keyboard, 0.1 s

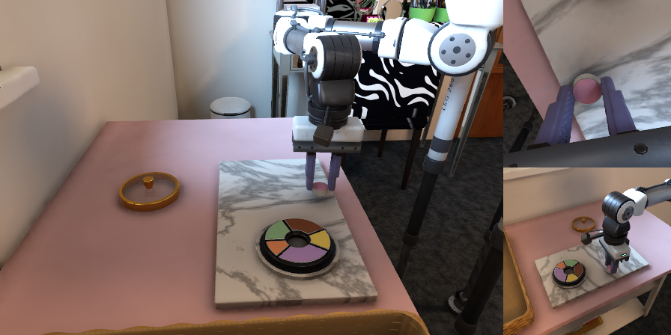R 126 362 558, 0 100 0, -100 0 4, 28. Base. Camera 413, 0 51 86, 100 0 0

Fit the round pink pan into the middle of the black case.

> a8 r5 s18 x10
